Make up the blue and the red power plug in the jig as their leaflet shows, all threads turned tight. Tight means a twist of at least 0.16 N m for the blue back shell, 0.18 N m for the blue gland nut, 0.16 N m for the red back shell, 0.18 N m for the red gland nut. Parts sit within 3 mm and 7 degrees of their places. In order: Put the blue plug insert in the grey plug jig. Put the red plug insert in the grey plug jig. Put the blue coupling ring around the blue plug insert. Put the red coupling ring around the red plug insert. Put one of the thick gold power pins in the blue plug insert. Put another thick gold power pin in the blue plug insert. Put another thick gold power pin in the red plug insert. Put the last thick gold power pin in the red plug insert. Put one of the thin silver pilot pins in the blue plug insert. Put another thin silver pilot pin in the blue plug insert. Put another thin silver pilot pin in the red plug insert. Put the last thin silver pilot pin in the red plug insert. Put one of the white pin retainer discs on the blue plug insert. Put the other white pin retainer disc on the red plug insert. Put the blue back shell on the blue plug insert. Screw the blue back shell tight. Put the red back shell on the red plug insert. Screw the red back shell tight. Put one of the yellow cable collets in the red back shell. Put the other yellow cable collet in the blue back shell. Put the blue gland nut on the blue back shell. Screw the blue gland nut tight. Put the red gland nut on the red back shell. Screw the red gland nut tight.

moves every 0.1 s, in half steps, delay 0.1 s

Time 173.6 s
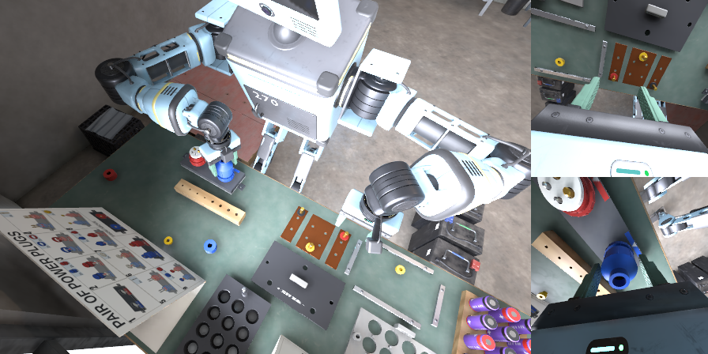C558 R474672364500600500578500563060e404617398 L561648303500600500414500551068e634609323

hold
hold
R500500500500508500500
R500500500500544500500
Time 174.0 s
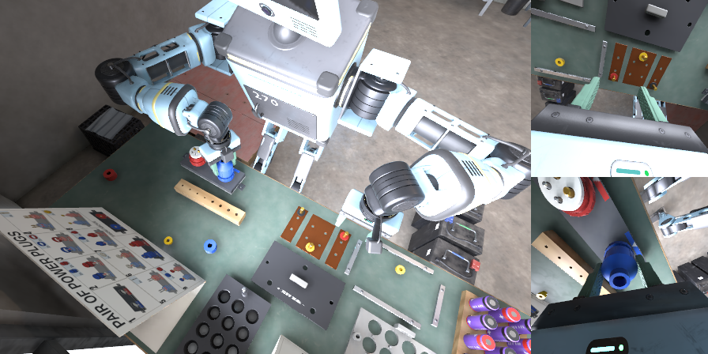C558 R474672364500600500582500558056e404617398 L561648303500600500414500551068e634609323

R500500500500584500500e498498502
R500500500500602500500
R500500500500604500500
R500500500500604500500
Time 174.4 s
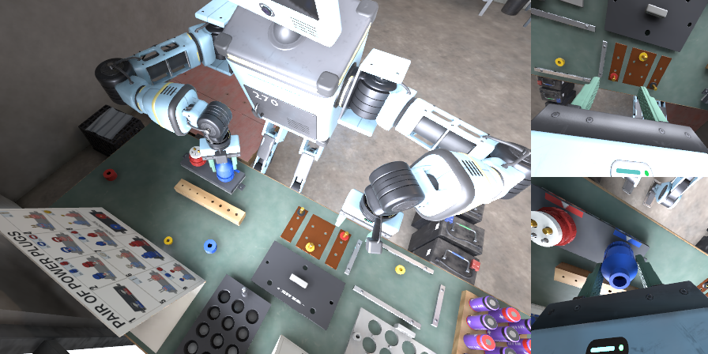C558 R473672364500600500600500496056e404618399 L561648303500600500414500551068e634609323

R500500500502604500500e502500498
R500500500502604500500
R500500500502606500500
R500500500500606502500
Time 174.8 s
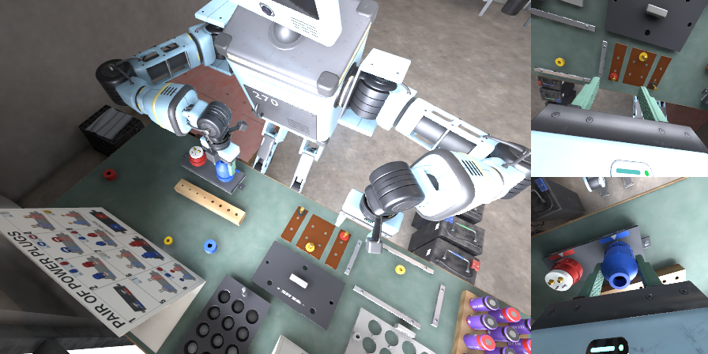C558 R473672364500600500568500427056e404619399 L561648303500600500414500551068e634609323

R500500500502604502500
R500500500502604500500e502500498
R500500500500606500500
R500502502500606500500
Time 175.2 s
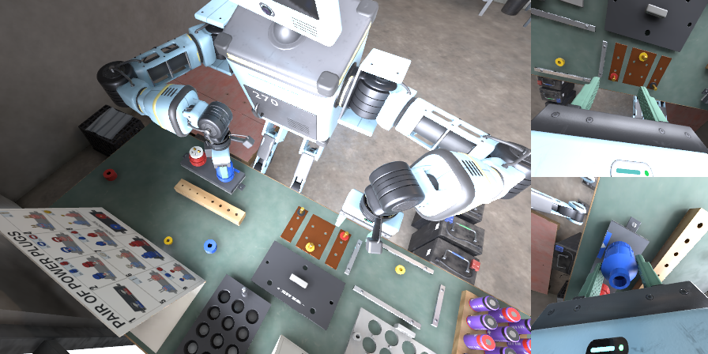C558 R473672364500600500496500400056e404619398 L561648303500600500414500551068e634608323

R500500500502604500500
R500500500502604500500e500504498
R500500500502604500500
R500500500500604500500
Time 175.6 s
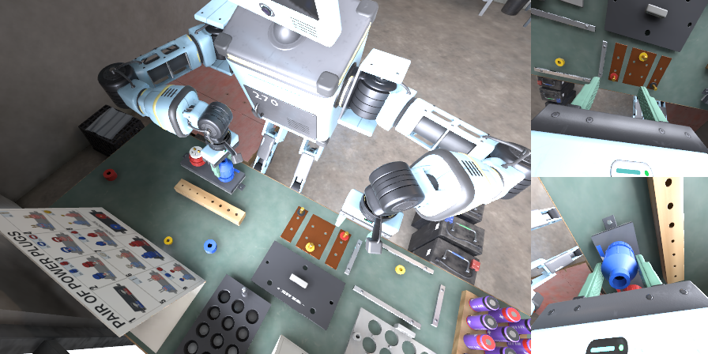C558 R473672364499600500426500432056e404621398 L561648303500600500414500551068e633609323

R500502500500606500500
R500502500500606500500e500502502
R500502500500604500500
R500502500500604500500
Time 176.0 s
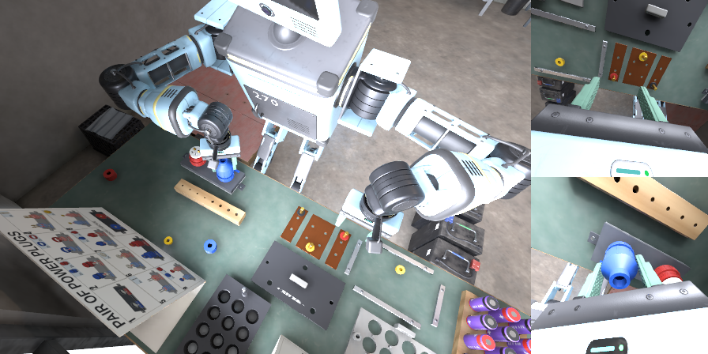C558 R473672364499600500400499504056e404622398 L561648303500600500414500551068e634609323

R500500500500606500500
R500500500500606500500e498502502
R500500500500604500500
R500500500500604500500
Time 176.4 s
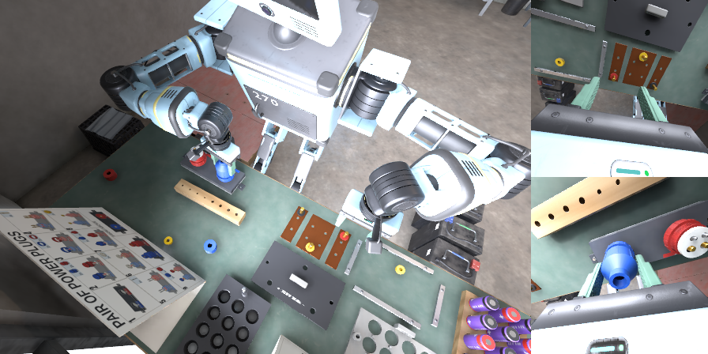C558 R473673364500600501433499574056e404623399 L561648303500600500414500551068e634609323

R500500500500606500500
R500500500500606500500
R500500500500598500500e500504502
R500500500500560500500
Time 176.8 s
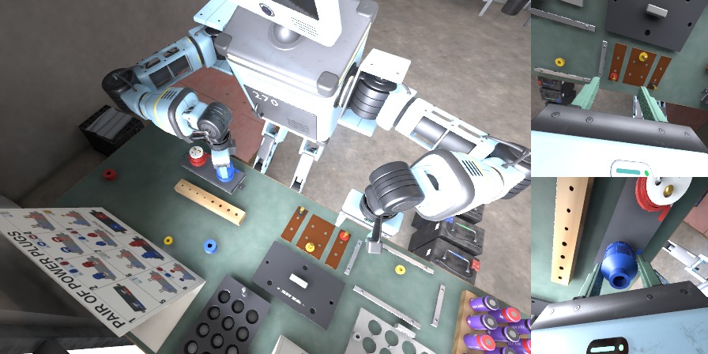C558 R473673364500600501509499600056e404625399 L561648303500600500414500551068e634609323

R500500500500522500500
hold
hold
R500500500500498500510
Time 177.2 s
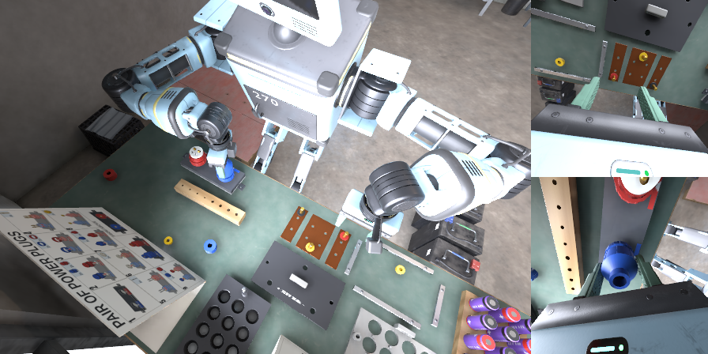C558 R473673364500600501513499599056e404625399 L561648303500600500414500551068e634609323

hold
R500500500500500500500
hold
R500500500500494500500
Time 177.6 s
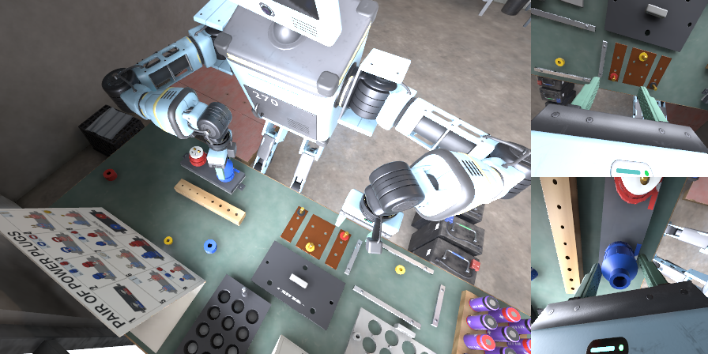C558 R473673364500600501513499599066e404625399 L561648303500600500414500551068e634609323

R500500500500456500500
R500500500500416500500
R500500500500400500500
R500500500500396498500e498490500
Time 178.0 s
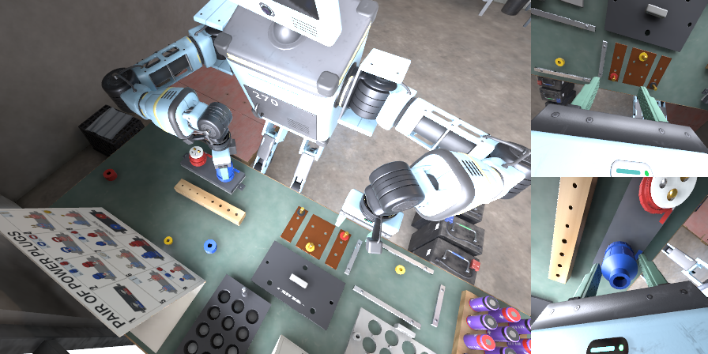C558 R473673364500600501453499588066e405625399 L561648303500600500414500551068e634609323

R500500500500396498500
R500500500498396500500
R500500500498396500500
R500500500500396500500e500490498
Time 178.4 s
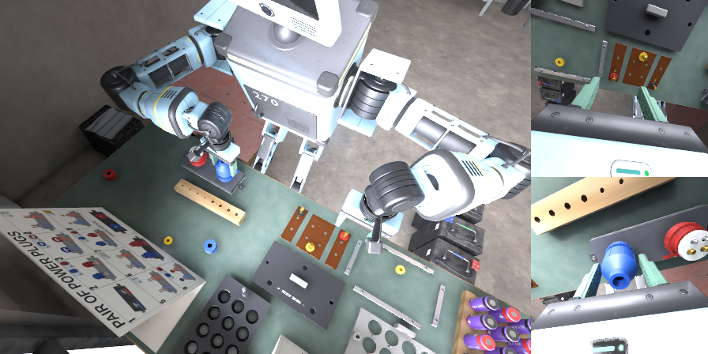C558 R474673365500600500408500539066e404623399 L561648303500600500414500551068e634609323

R500500500500396500500
R500500500500394500500
R500500500500394500500
R500500500500396500500e498490500
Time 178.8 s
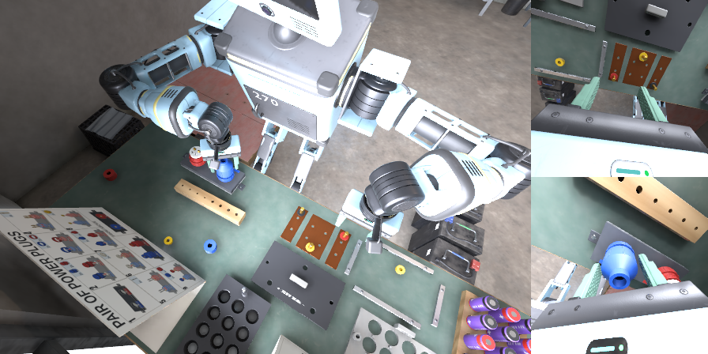C558 R473673365499600501408500462066e404622398 L561648303500600500414500551068e634609323

R500500500500396500500
R500500500500396500500
R500500500500396498500
R500500500498396498500e500492502
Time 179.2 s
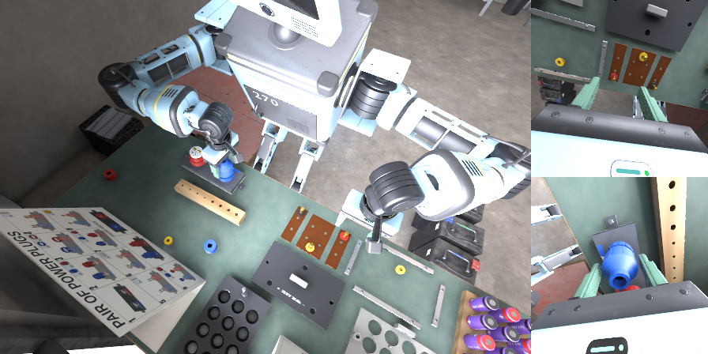C558 R474673364500600500461500408066e404620398 L561648303500600500414500551068e634609323

R500500500498396500500
R500500500500396500500
R500500498500396500500
R500500498498396500500
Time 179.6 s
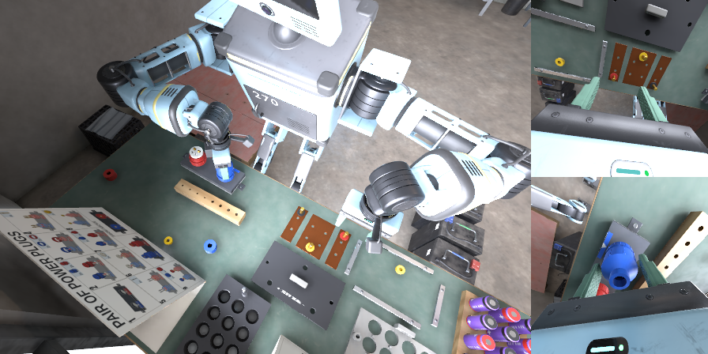C558 R474673364500600500538500407066e404619399 L561648303500600500414500551068e634609323

R500500500498396500500e500490500
R500500502500394500500
R500500500500394500500
R500500500500396500500
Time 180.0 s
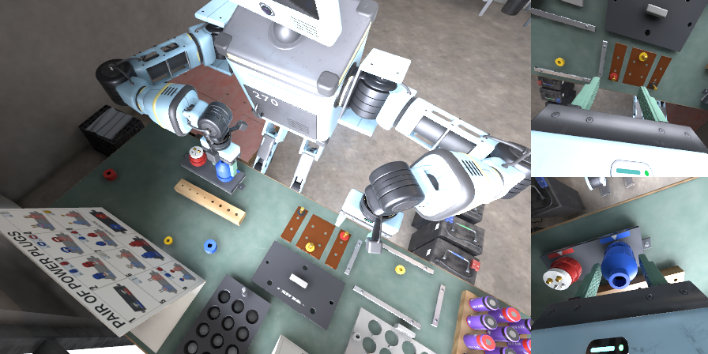C558 R474673364500600500592500462066e404618399 L561648303500600500414500551068e634609323

R500500500500396500500
R500500500500396498500e500492500
R500500500500396498500
R500500500498404500500
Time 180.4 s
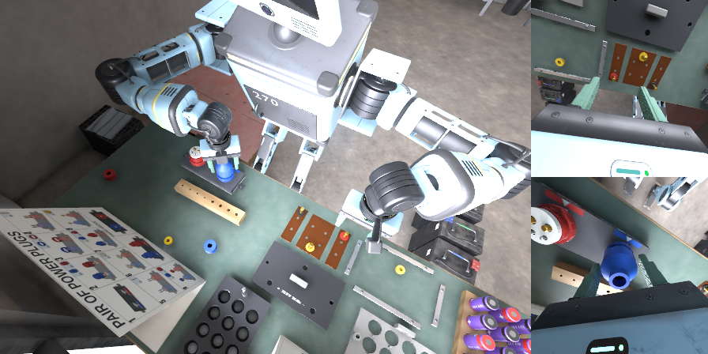C558 R474673364501600501593499538066e404617399 L561648303500600500414500551068e634609323

R500500500498438500500
hold
hold
R500500500500500500487
